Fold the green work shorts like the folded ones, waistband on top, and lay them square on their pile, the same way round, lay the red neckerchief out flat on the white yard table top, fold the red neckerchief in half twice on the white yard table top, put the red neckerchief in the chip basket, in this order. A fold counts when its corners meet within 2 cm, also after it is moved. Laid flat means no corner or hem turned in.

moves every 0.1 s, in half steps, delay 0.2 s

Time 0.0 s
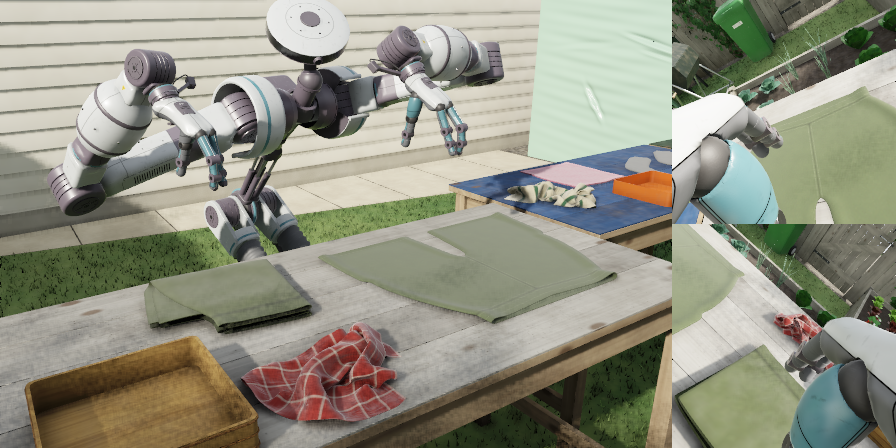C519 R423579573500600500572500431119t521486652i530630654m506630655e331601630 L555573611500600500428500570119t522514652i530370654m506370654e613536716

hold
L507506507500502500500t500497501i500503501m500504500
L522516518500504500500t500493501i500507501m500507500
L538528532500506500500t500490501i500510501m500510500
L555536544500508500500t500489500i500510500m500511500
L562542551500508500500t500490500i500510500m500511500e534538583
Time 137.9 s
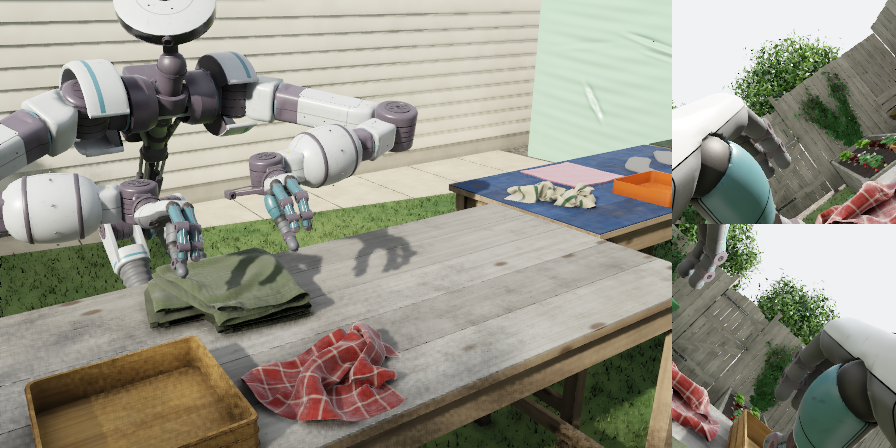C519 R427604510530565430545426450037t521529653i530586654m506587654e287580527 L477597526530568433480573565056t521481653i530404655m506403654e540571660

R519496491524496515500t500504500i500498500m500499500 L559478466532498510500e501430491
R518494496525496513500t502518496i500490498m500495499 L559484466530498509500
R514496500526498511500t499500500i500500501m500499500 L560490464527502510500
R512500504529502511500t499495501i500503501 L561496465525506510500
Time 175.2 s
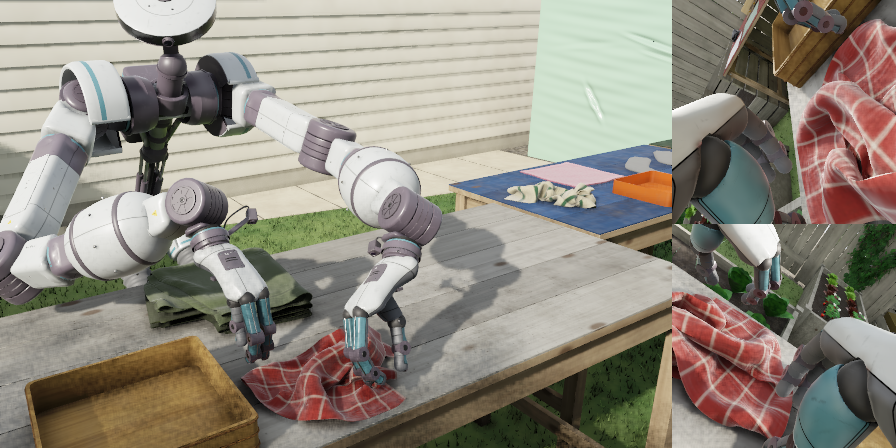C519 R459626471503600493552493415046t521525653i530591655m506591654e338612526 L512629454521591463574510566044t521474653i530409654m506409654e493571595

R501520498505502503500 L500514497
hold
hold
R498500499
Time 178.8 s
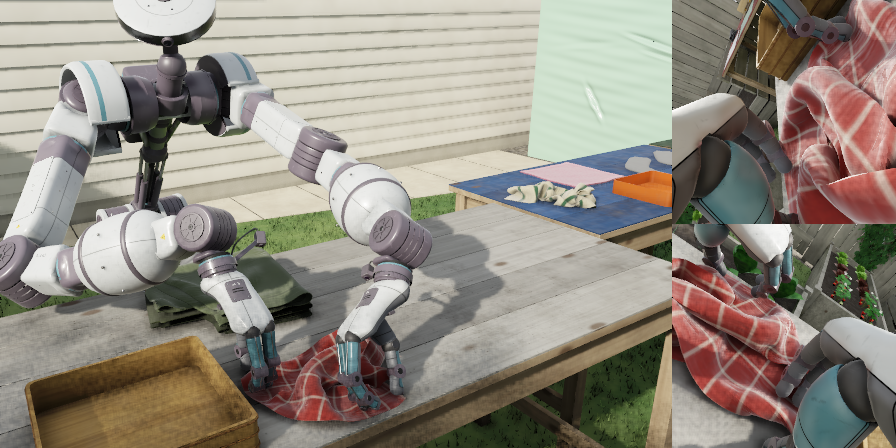C519 R460638470501600500550500413045t521525653i530591655m506590654e341615528 L510637451524588459575510565045t521475653i530409654m506409654e488575594

L500508497505496496500t503502501
Rm500501500 L501508498505496496500
L501508498
R500510500i500500499
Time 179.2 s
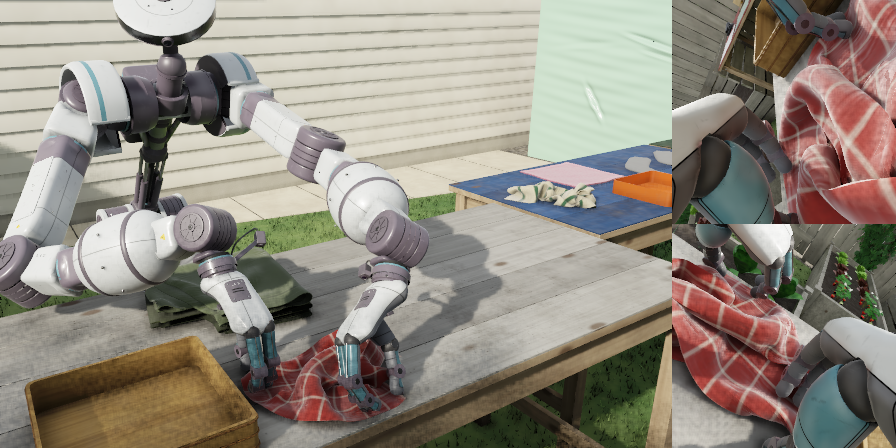C519 R460638470501600500550500413045t521525653i530591655m505591654e341615528 L510637451527589462574507567045t521474653i530409654m506409654e487575593

L503510500
hold
Rm501500501
Ri500500501
Lt504502500
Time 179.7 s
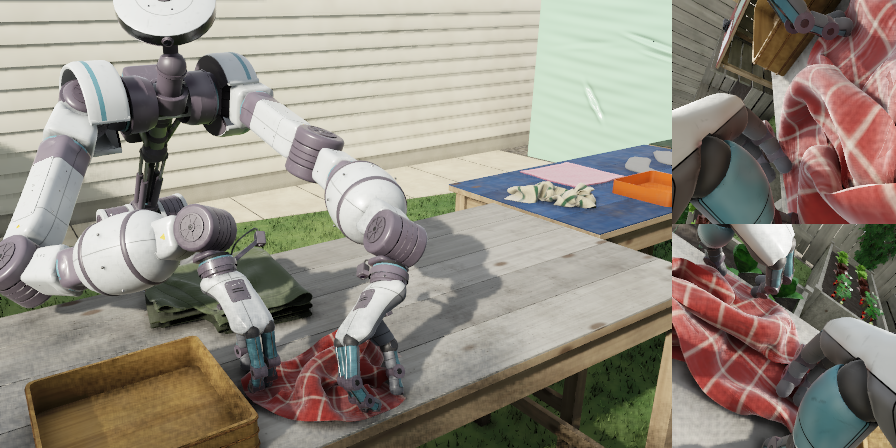C519 R460638470500600500550500413045t521525653i530590654m505591654e341615528 L510638451528589463573506568045t521474653i530409654m506409654e486574592

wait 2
Lt504503501
Rt500501500
hold
Ri500501500
Rt500504500i500496500m500496500 Lt501497500i500503500m500503500
Rt500505500i500494500m500495500 L503510500503498500500t501495500i500504500m500504500
Rm500495500 L501510498504498498500t500495500m500504500
Rt500505500i500494500m500495500 Lt500495500i500505500m500504500
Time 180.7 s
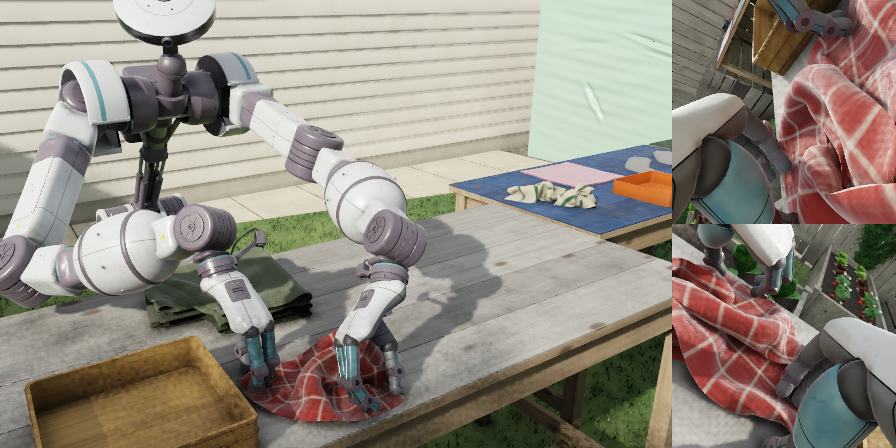C519 R460638470501600500550500413044t522525653i530590655m506590655e341615528 L510637451528589463573506568044t521474653i530409654m506409654e486574592

Rt500505500i500494500m500495500 Lt500495500i500505500m500504500
Rt500505500i500494500m500495500 Lt500496500i500505500m500504500
R501510498t500506500i500494500m500495500 Lt500496500i501506500m500504501
Rt500506500i500494500m500495500 Lt500496500m500504501
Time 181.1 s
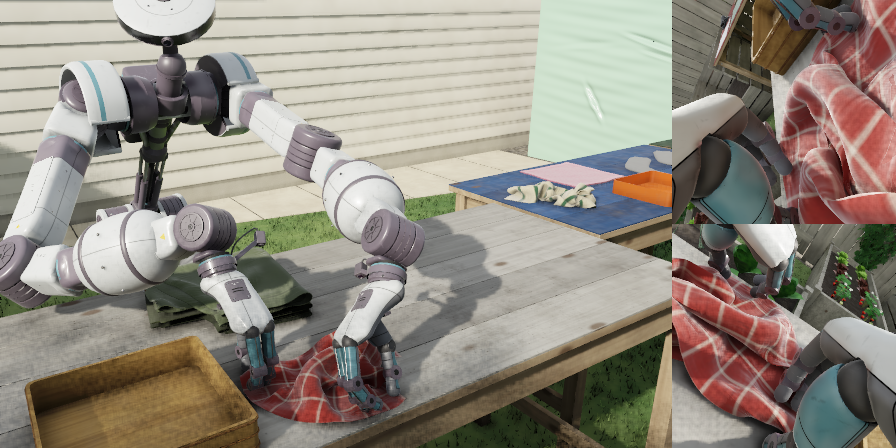C519 R460638470501600500550500413034t521529654i530583655m506584655e341615528 L510637451528589464573504568034t521468653i529412655m506415654e485573592

Rt500507500i500494500m500495500 L506512499501500498500t500496500i501507500m500505500
Rt500508499i500493499m500495500 Lt500496500i500508500m500506500
R501508498t500508499i500493499m500495500 L506512502t500496500i500508499m500506500
Rt500508499i500494500m500495500 Lt500496500i500510499m500505500
